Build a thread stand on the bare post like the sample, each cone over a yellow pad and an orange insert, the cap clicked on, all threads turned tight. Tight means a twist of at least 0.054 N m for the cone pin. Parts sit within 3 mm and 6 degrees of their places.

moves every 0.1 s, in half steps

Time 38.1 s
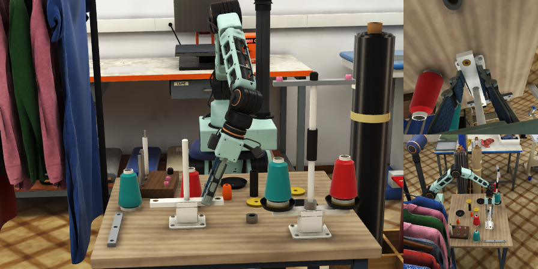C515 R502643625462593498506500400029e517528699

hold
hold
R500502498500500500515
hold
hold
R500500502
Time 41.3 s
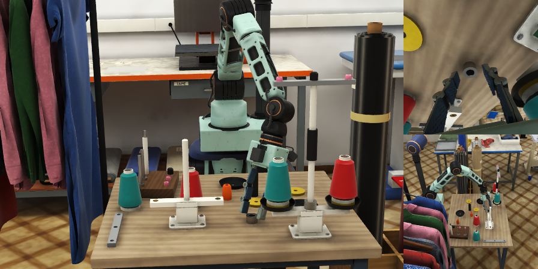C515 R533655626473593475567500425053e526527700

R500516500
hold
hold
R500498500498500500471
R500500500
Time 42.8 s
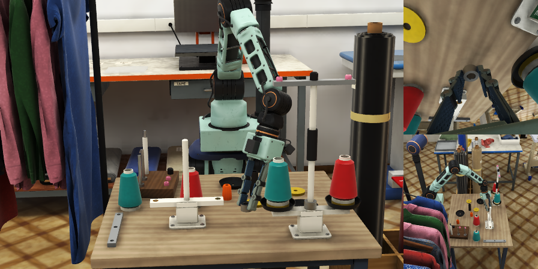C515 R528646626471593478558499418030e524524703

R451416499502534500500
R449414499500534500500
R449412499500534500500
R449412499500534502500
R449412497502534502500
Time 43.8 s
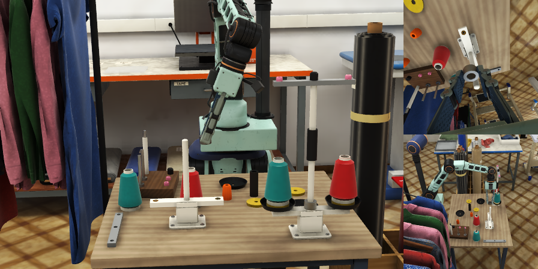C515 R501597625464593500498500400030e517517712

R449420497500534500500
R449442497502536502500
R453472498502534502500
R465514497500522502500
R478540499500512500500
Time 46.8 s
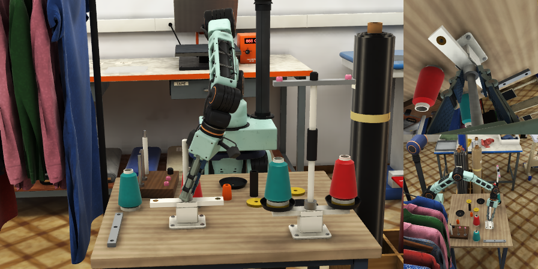C515 R489639624464593511469500405030e512533694

hold
R500502500
hold
R500502500500500500515
hold
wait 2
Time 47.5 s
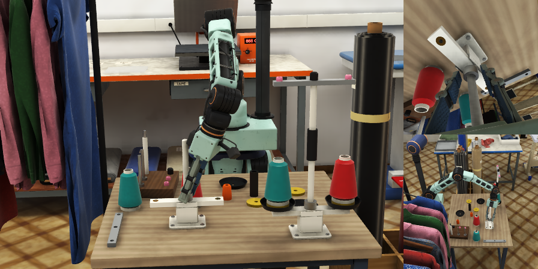C515 R489640624464593511469500405046e513533694

R500498500
R500488500
R500476500
R500468500
R496464501
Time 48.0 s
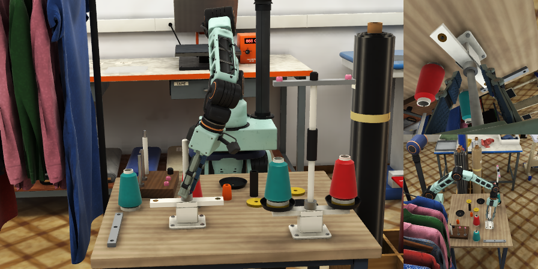C515 R489636624464593511469500405046e513532696

R475450507
R454436516
R442428520
R443424524
R451440541499494494500
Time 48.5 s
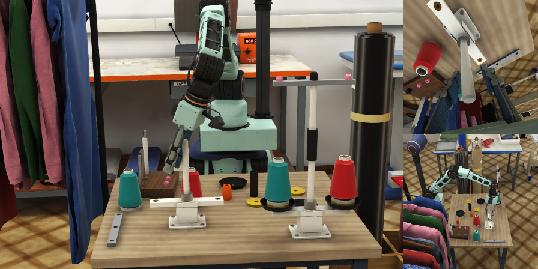C515 R477618628465593511469500405046e509524704

R458462562496488488486
R458486578496486484500
R457504587498484482500
R454512591498482482500
R454510591498482482500
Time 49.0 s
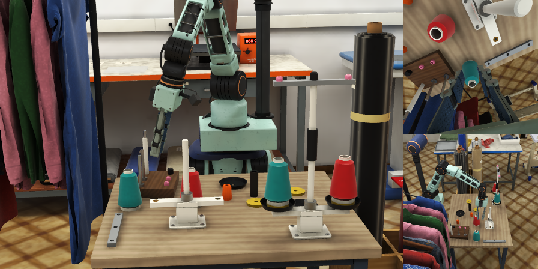C515 R465615649477597504483500402032e503512725

R456510591497482480500
R456512591499482480500
R456512589501482480500
R457512585502484482500
R463514572500486486500
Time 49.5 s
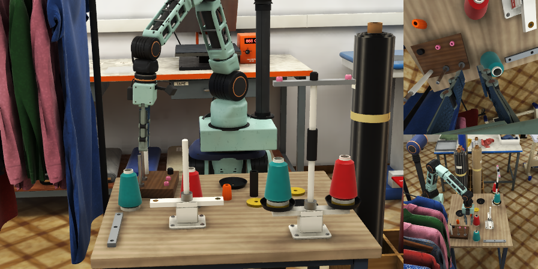C515 R453618673495600500499500400032e499507740

R473516552501490490500
R484512528503494494500
R493504509502498498500
R500500500
hold
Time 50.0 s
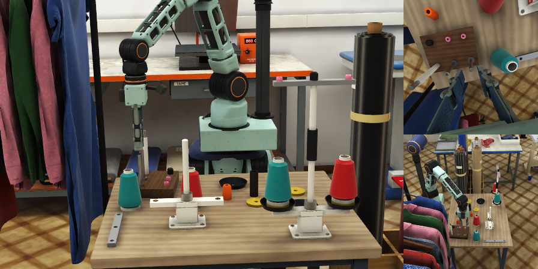C515 R449620681500600500504500400032e497507741

R500504498
R500522498
R498542498
R498548500500502500500
R500542500
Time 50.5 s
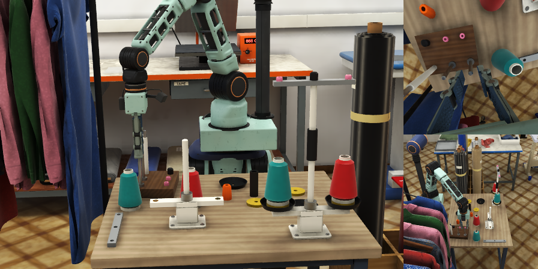C515 R449627680500600500503500400032e494509739

R500528500
R500516500
hold
R500502500
R500500500500500500468
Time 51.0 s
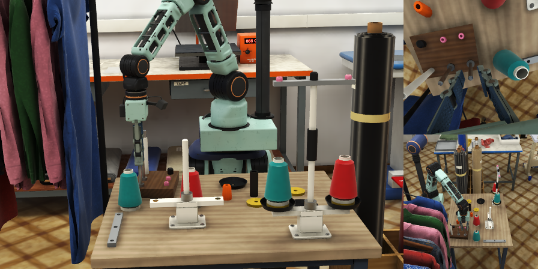C515 R449631680500600500503500400032e492509737

hold
hold
hold
hold
hold
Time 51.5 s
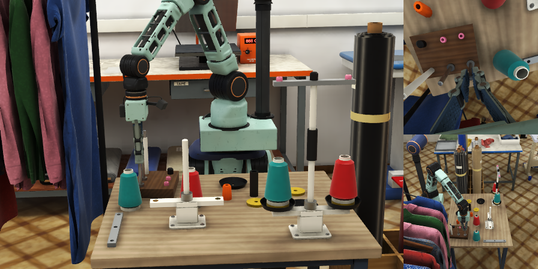C515 R449631680500600500503500400009e492510737

R500498500
R500482500
R501464496
R509446477500498500500
R516436453500496500500
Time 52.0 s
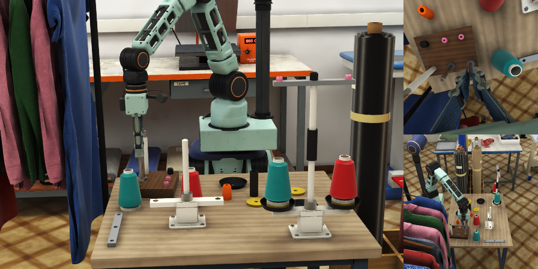C515 R450624678500600500503500400008e495508739

R523430434502494500500
R528432424500492500500
R531444413500492500500
R531458405500490500500
R535488398500490500500
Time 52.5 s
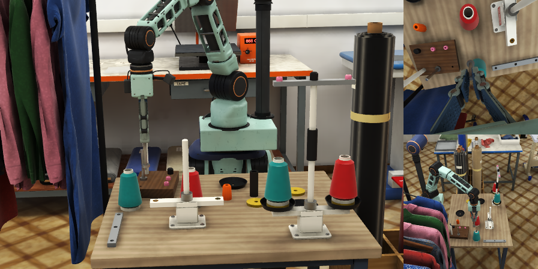C515 R457608657500600501511501401008e495511731

R535512398498492500500
R535522398498492500500
R535522400498490500500
R531520413498492500500
R523516434498494500500
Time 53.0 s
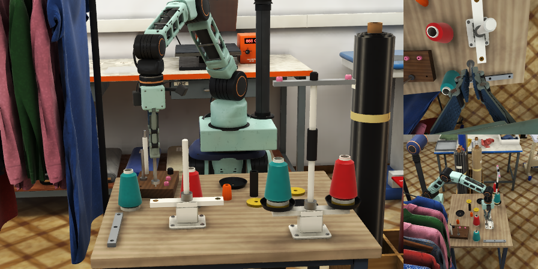C515 R466613630500600501519501402008e492523712

R511508464
hold
hold
R500498502
hold
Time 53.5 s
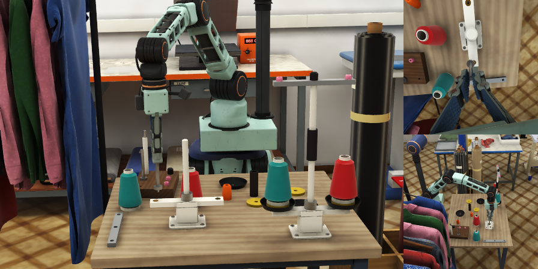C515 R468614626500600500520500402008e492525709

hold
R493508493
R488516485498498498500
R490522487
R495522495
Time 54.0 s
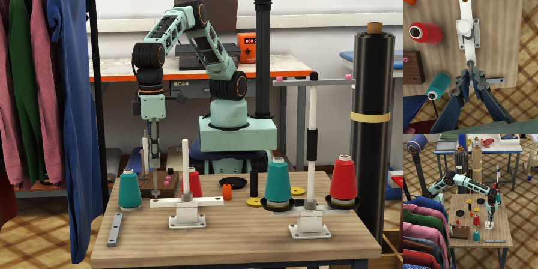C515 R466617624501600500521500402008e490528707

R500516498
R498512500
R500510500
R500510500
hold
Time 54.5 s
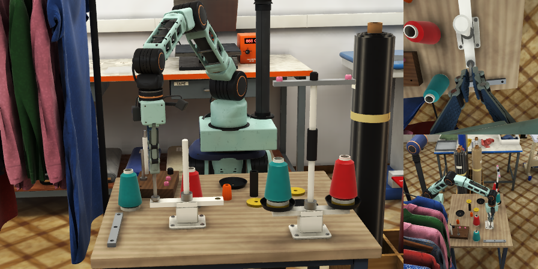C515 R466621624500600499521499402008e490528706

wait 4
R502502502
hold
hold
R500502500
hold
R500502500500524500500
